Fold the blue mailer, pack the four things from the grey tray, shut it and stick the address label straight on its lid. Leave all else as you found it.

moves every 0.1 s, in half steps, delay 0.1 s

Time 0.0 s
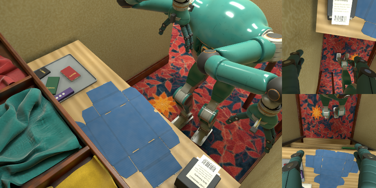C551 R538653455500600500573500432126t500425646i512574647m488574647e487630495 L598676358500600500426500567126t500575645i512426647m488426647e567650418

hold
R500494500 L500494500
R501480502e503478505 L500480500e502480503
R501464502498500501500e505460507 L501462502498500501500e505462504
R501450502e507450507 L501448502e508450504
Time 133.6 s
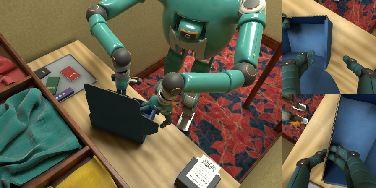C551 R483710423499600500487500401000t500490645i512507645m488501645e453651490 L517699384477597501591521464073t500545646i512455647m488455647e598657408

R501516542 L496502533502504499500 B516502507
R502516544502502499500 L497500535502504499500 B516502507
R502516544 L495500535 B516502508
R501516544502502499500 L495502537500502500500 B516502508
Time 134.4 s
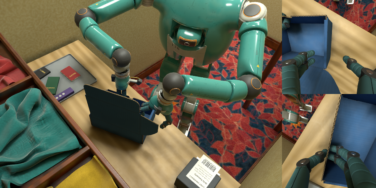C551 R483710423499600500487500401000t500490645i512507645m488501645e441651483 L517699383477597501591522463073t500545646i512455647m488455647e601660397

R500516544502502499500 L497500534 B516502508
R501516541502502499500 L497502532500502500500 B515501507
R500516539502502499500 L496502532500502500500 B514501507
R500516537502502499500e488496524 L496500530500504500500 B513502506
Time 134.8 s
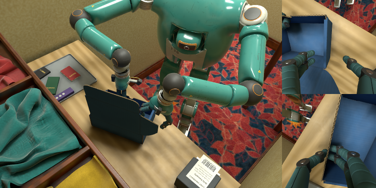C551 R483710423499600500487500401000t500490645i512507645m488501645e437651480 L517699383477597501591522464073t500545646i512455647m488455647e601662391

R499516535502502499500 L496500530 B513502506
R500516531 L496502526502502500500 B512501505
R500516531501502498500 L496502524502502500500 B511501505
R499516529 L497500521 B510501505
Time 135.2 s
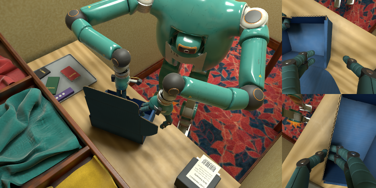C551 R483710422499600500487500401000t500490645i512507645m488501645e433649476 L517699383477597501591522463073t500545646i512455647m488455647e601663387

R500516525t500527484i500480491m500483491 L498500517500502500500 B508501504
R499516521 L497500515 B507501503
R498516519502500500500 L497500513 B506501503
R500516516 L498500509 B505501502
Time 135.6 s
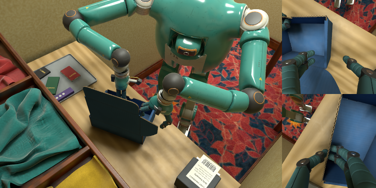C551 R483710423499600500488500401000t500491645i512508646m488502645e431648475 L517699383477597501590522463073t500545646i512455647m488455647e601664384

R499516513 L499502506 B504500502
R500516508 L499502504500502500500
R499516504502500500500
hold
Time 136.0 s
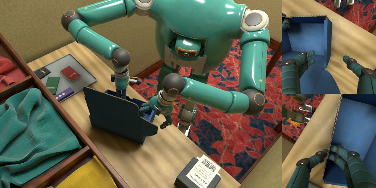C551 R483710423500600500488500401000t500491645i512508646m488502645e430648474 L517699383477597501590522463073t500545646i512455647m488455647e601665383

hold
R499516504
hold
hold
R500500500500500500500 E497499
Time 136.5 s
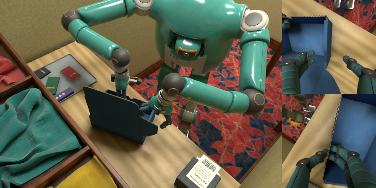C551 R483710423499600500487500401000t500491645i512508646m488502645e430648474 L517699383477597501590522463073t500545646i512455647m488455647e601665383

E479497
E449492
R500502500 E415488
E392484
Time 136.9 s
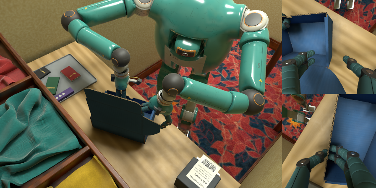C551 R483710422499600500487499401000t500491645i512507646m488502645e430648474 L516699383477597501590522463073t500545646i512455647m488455647e601664383

E384483
E397484
E426489
hold
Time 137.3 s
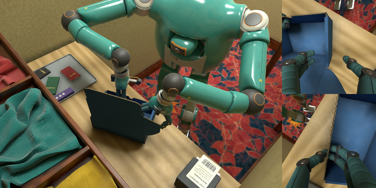C551 R483710422499600500487499401000t500491645i512507646m488502645e430648474 L516699383477597501590522463073t500545646i512455647m488455647e601664383

hold
hold
hold
hold
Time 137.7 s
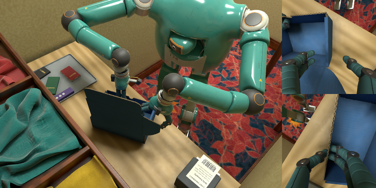C551 R483710422499600500487500401000t500491645i512507646m488502645e430648474 L517699383477597501590522463073t500545646i512455647m488455647e601664383

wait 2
Rt500514493i500490495m500490495 L520494493514496518500t500505500i500496500m500496500
R500502497t500499500i500499500m500499500 L542486484528492536500
Rt500498500i500501500m500501500 L555482477533490543500
R498504496t500498500i500503500m500503500 L554480476533490543500
